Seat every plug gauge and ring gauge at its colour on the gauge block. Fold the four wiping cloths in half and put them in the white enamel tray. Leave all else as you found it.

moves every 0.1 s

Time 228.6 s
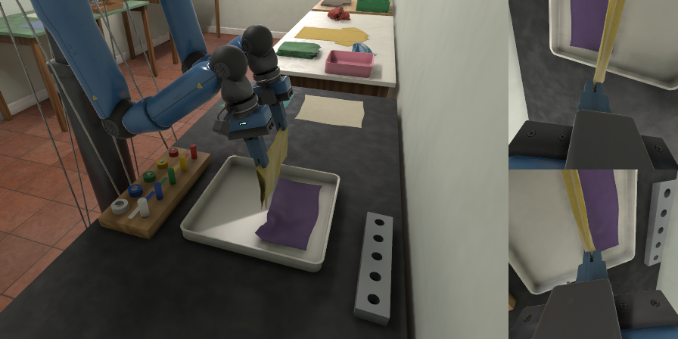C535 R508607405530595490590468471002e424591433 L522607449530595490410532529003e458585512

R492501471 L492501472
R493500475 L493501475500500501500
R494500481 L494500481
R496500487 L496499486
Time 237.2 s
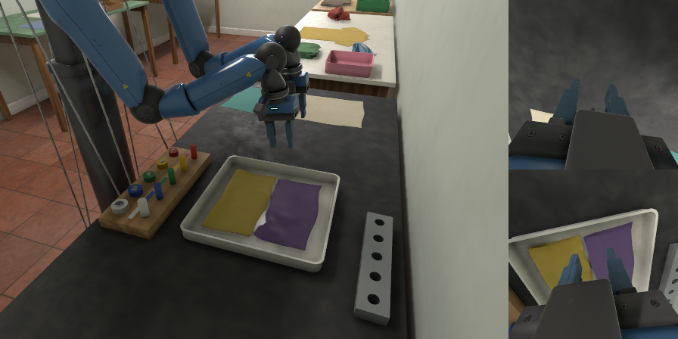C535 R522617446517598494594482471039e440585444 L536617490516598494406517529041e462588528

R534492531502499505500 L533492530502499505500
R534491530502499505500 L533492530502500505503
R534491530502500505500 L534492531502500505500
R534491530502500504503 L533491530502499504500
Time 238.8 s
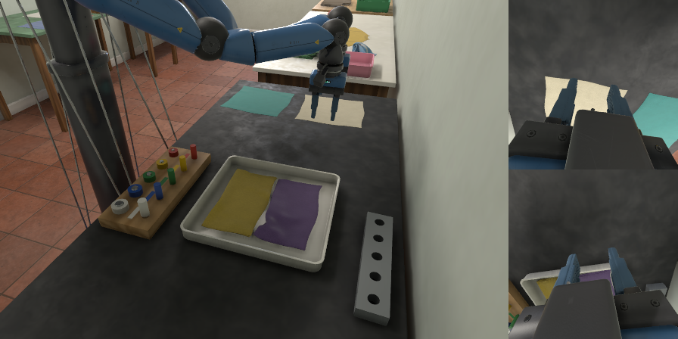C535 R554610474500600500596500472045e476550457 L567610518500600500404500529047e491573532

B500518500
B500527501
B500535501
B500542501
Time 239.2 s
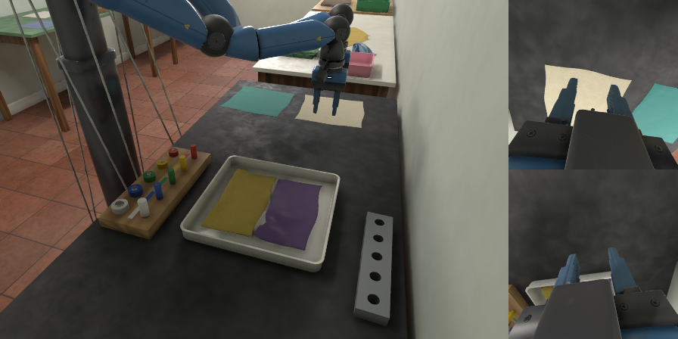C535 R557610484500600500596500472045e479550468 L570610529500600500404500528047e494573543

B500548501
B500552501
B500554500
B499555500
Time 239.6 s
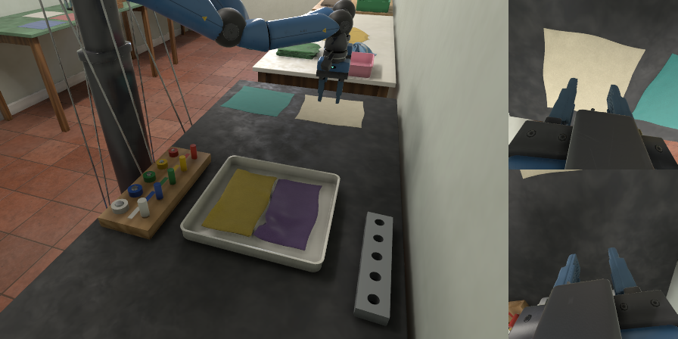C535 R564610507500600500596500472045e486550489 L577610551500600500404500528047e501573565

B499555501
B500553501
B500549501
B500545501
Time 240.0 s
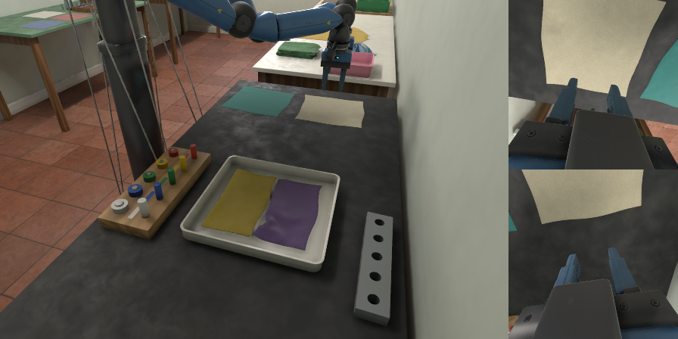C535 R572610530500600500596500472045e493550512 L584610575500600500404500528047e508573587

B500538501
B500531500
B500522500
B500513500
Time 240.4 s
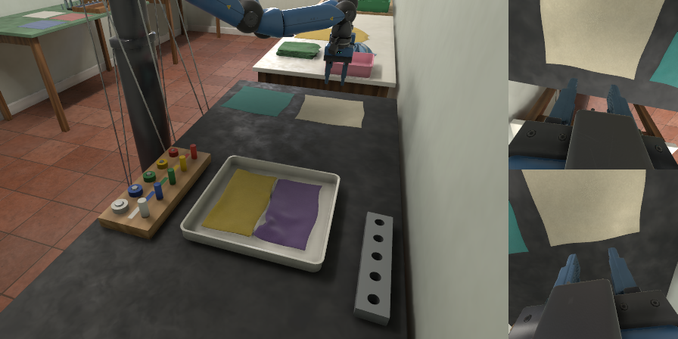C535 R576610544500600500596500472045e498550526 L589610588500600499404500528047e512573601

hold
hold
hold
hold
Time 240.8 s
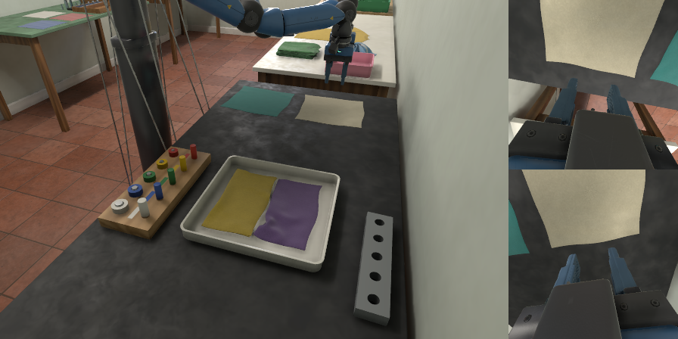C535 R576610544500600500596500472045e498550527 L589610588500600500404500528047e513573602

hold
hold
hold
hold
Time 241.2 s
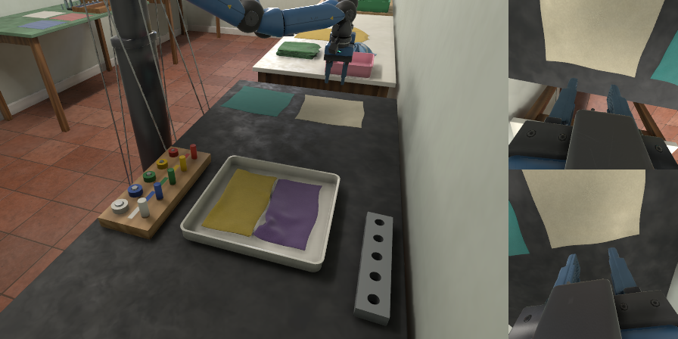C535 R576610545500600500596500472045e498550527 L589610589500600500404500528047e513573602

hold
R500500499 L500500499
R500505500e500505500 L500505500e500505500
R500512501e500513500 L500512501e500513500
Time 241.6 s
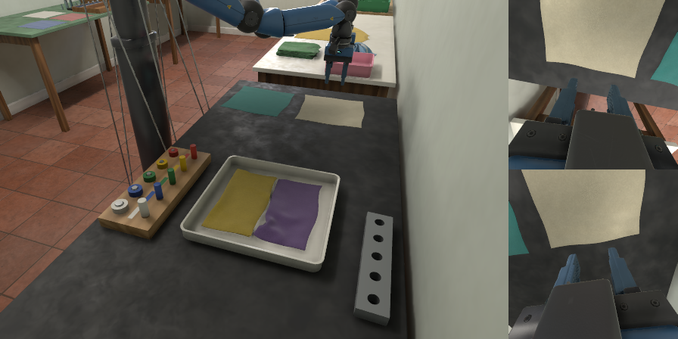C535 R576611544500600500596500472045e498551527 L589611589500600500404500528047e513573602

R499520501e500520500 L500519501e500519500
R500524500e500521500 L500524500e499521500
R500525500e500520500 L500526499e499522500
R500521500e500520500 L499522500e499521500
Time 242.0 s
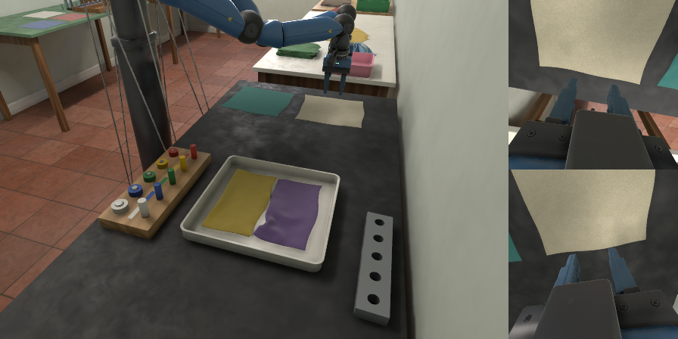C535 R576621544500600500596500472045e498560527 L589621589500600500404500528047e512582602

R500519500e500520500 L499519500e500520500
R500519500e500520500 L500518500e500520500
R499520500e500521500 L500520500e500521500
R500519500e500521500 L500520500e500520500
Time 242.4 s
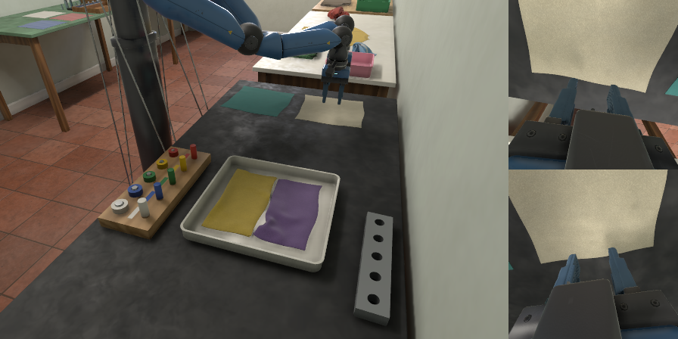C535 R576630544500600500596500472045e498569527 L589630589500600500404500528047e512592602

R500519500e500521500 L500519500e500520500
R500515500e500521500 L500514500e501520500
R499508500e500514500 L499507500e501513500
hold
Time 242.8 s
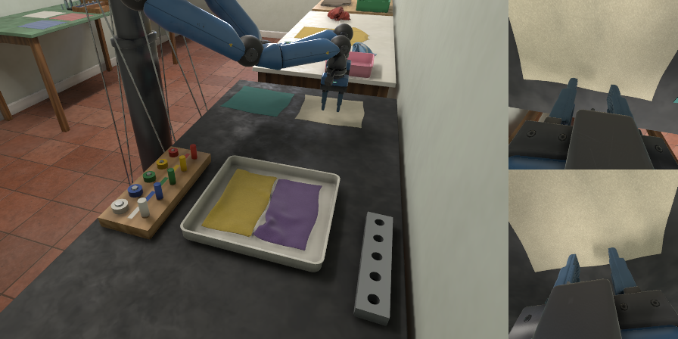C535 R576637544500600500596500472045e498577527 L589637589500600500404500528047e513600602

R500499500
hold
hold
R500501500 L500501500
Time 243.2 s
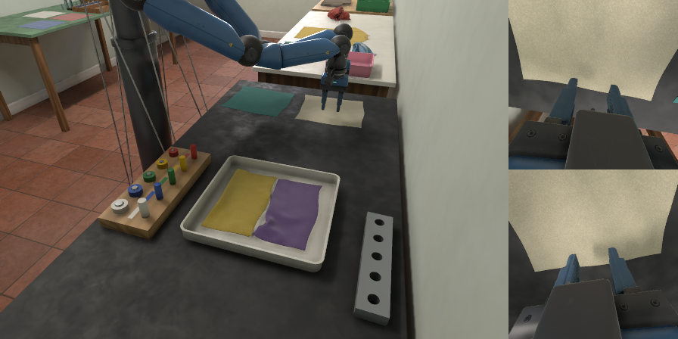C535 R576636544500600500596500472045e498577527 L588636589500600500404500528047e513599602

R499503499 L500503499
R499506498 L500506498
R500509497 L500509497
R500511497 L500511497
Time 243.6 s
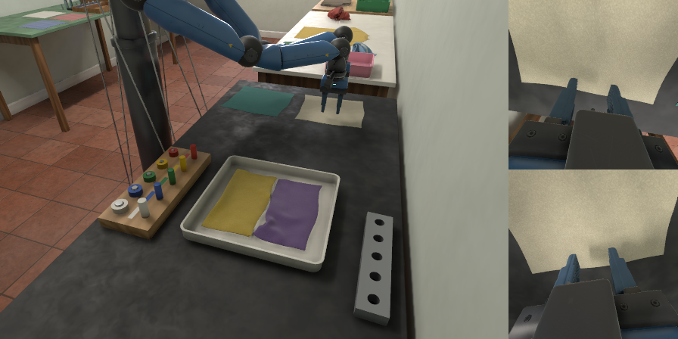C535 R576638544500600500596500472045e498577526 L589638588500600500404500528047e512600602

R500511497 L500511496
R499511497 L501511496
R499511497500501500500 L500512498
R499512498 L500511499
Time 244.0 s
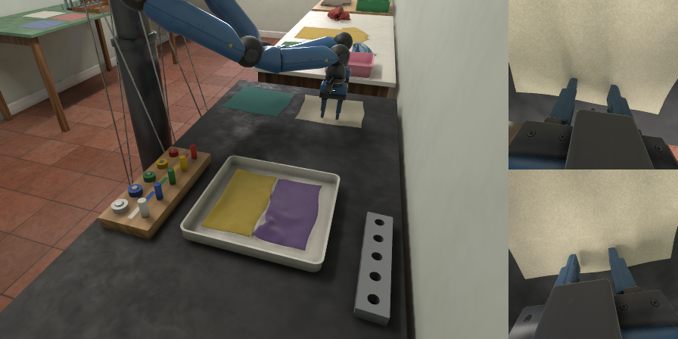C535 R576644542500600500596500472045e498577526 L589644587500600500404500528047e512600601

R500509500 L500508500
R500505500 L500505500
R500503500 L500503500500500500497
hold
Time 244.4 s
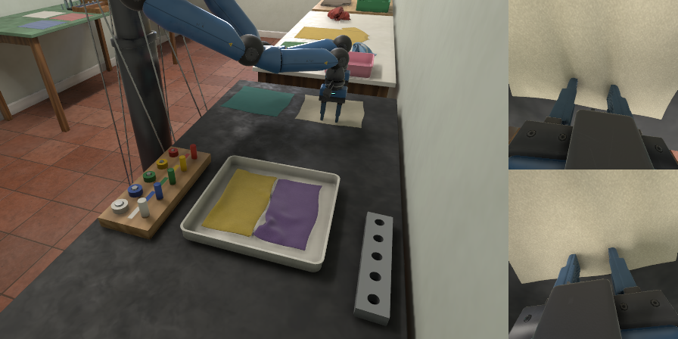C535 R576646542500600500596500472045e499576526 L589646587500600500404500528047e511600601

hold
L500503500500500500509
hold
hold
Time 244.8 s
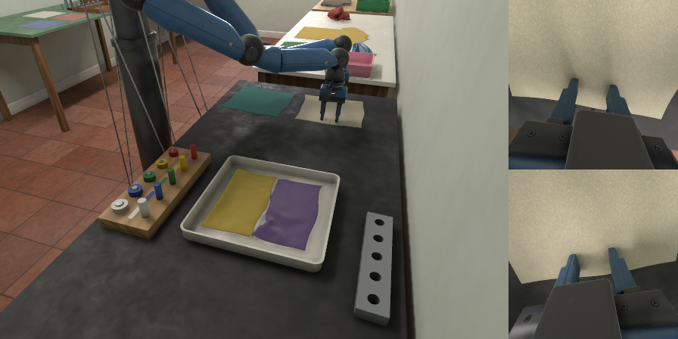C535 R576646542500600500596500472045e499576526 L589646587500600500404500528044e511600601

hold
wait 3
R500503500500500500493 L500503500500500500493
hold
hold
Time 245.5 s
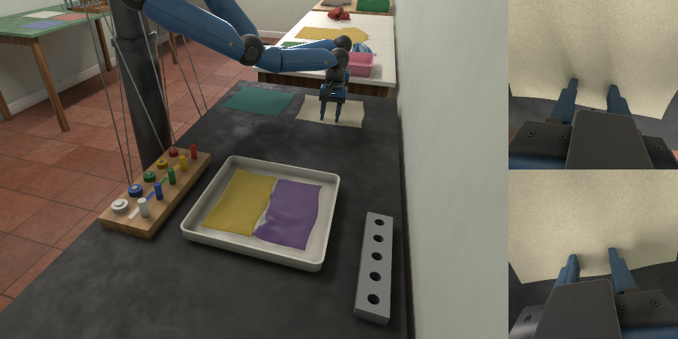C535 R576646542500600500596500471045e499576526 L589646586500600500404500528046e511600601

R500503500500500500504 L500503500500500501504
hold
hold
R500503500500500500493 L500503500499500500493
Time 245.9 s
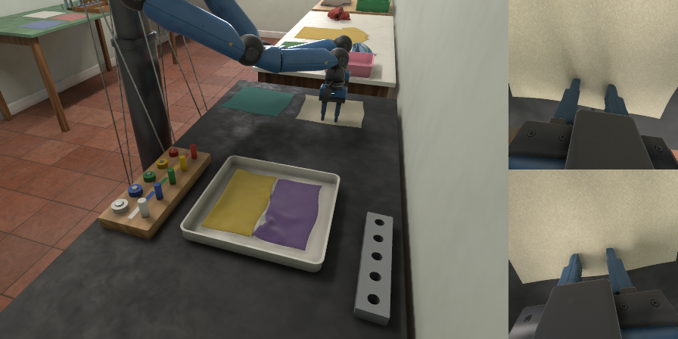C535 R576646542500600500596500471039e499576526 L589646586500600500404500528039e512600601

hold
hold
hold
R501503500501499500493 L500503500500500500493
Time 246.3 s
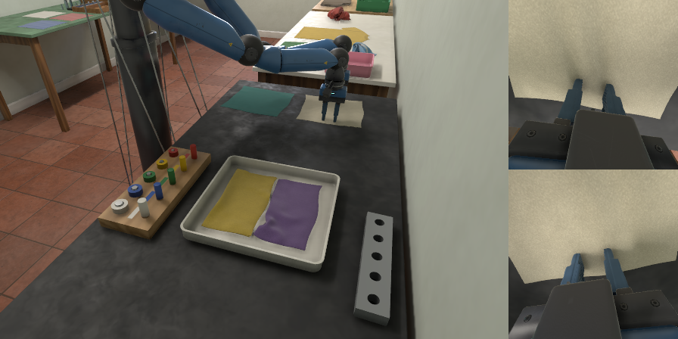C535 R576646542500600500596500471033e499576526 L589646586500600500404500528033e511600601

hold
R500503500500500500500
R500503500500500500492 L500503500500500500492
hold
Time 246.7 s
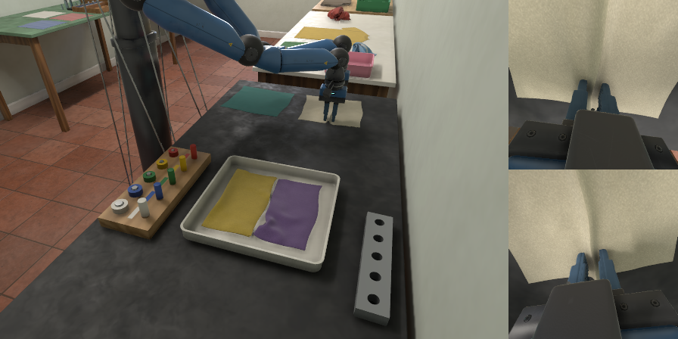C535 R576646542500600500596500472018e499576526 L589646586500600500404500528019e511600601

hold
hold
R500503500500500500493 L501503500500500501492
hold
hold
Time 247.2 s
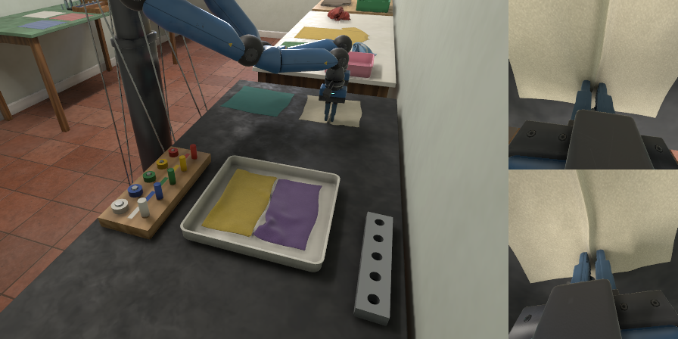C535 R576646542500600500596500472012e499576526 L589646586500600500404500528011e512600601

R501503499500500500494 L500503501500500500494
R501503499500500500494 L500503501500500500494
R500503500500500501495
hold
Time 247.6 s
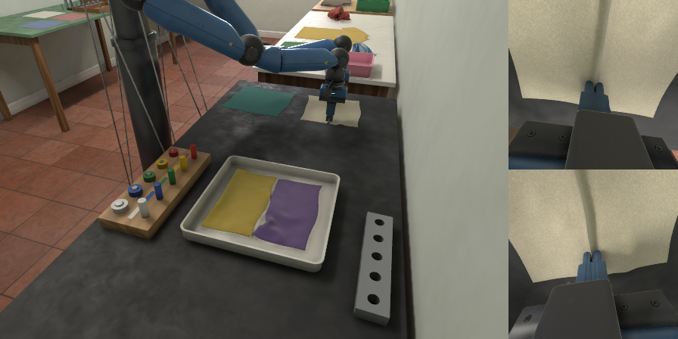C535 R576646542500600500596500472002e499575526 L589646586500600500404500528003e511600601

R500503499500500500500
hold
hold
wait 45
R500501500 L500501501
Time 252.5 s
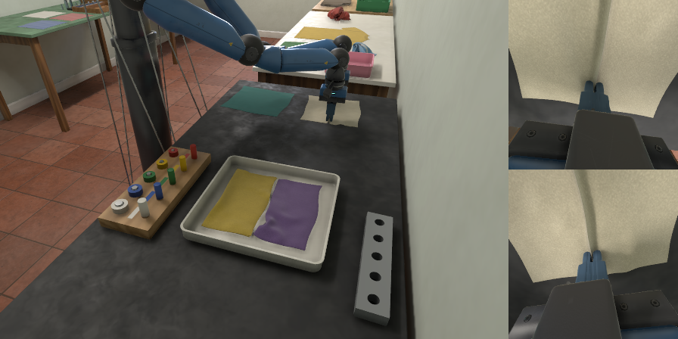C535 R576646542500600500596500472002e499576526 L589646586500600500404500528003e511600601

R500496500e500494500 L500496501e500494500
R500487500e500485500 L500487500e500485500
R500478500e500480500 L500479500e500479500
R498473500e499481500 L499473500e501479500
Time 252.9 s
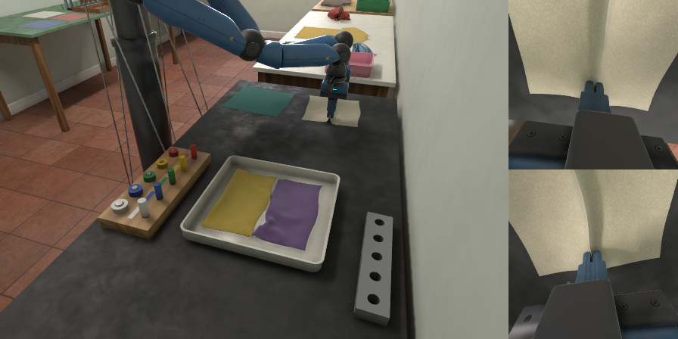C535 R576641542500600500596500472002e499571526 L589641586500600500404500528003e511595601

R498475499e499482500 L499474500e500479500
R499479499e500480500 L500478500e500480500
R501480500e501479500 L500480500e500480500
R501481500e501479500 L500481500e500481500
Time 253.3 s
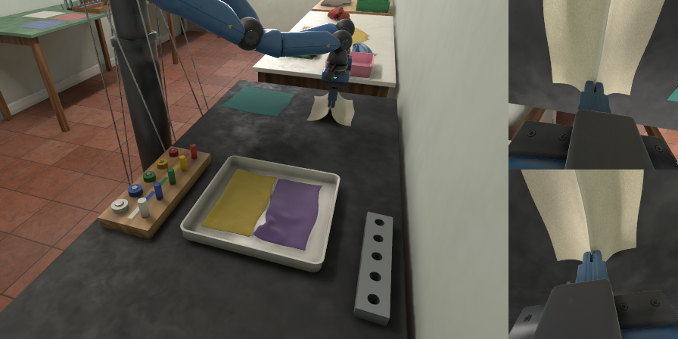C535 R576631542500600500596500472002e498562526 L589631586500600500404500528003e511586601

R500481500e500480500 L500481501e500481500
R499481500e500481500 L500482501e500481501
R499481500e500481500 L500481500e500481500
R499484500e500480500 L500483500e499481500
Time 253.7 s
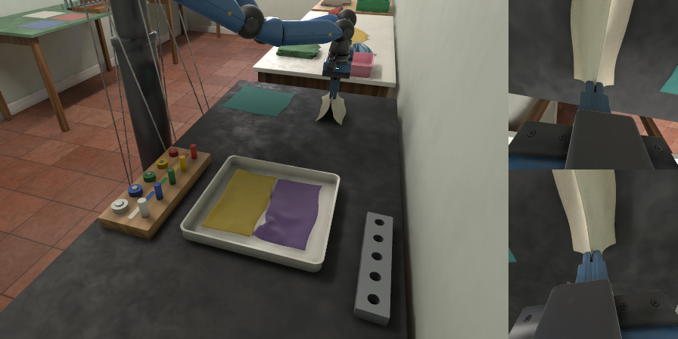C535 R576622542500600500596500472002e498553526 L589622587500600500404500528003e512577601

R500489500e501480500 L500489500e499483500
hold
hold
hold
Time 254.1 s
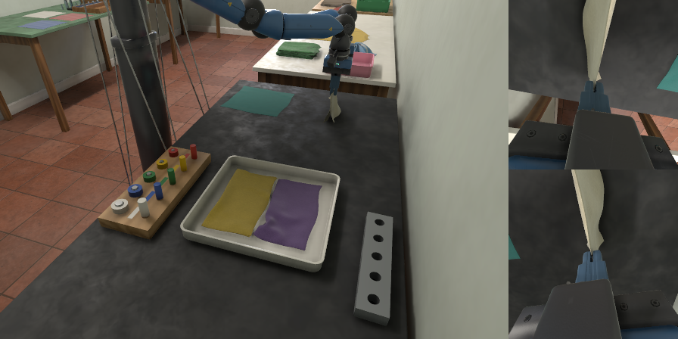C535 R576620542500600500596500472002e499548526 L589620587500600500404500528003e511573601

hold
hold
R500491496499501496500 L500490496499501496500
R500482492497501492500 L501482492497501492500
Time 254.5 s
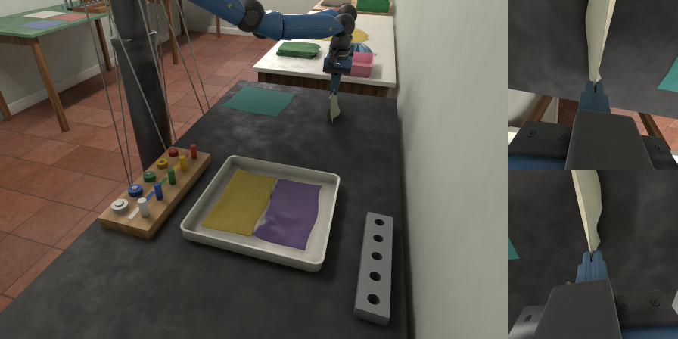C535 R577618542502600500596498472002e497551525 L589618586502600500404502528003e510574601

R499477488496502489500 L501477488496502488500
R498474484496502487500 L501474483496502487500
R495479477496501490500 L498478477497501490500
R493485471497501495500 L496485471498501494500
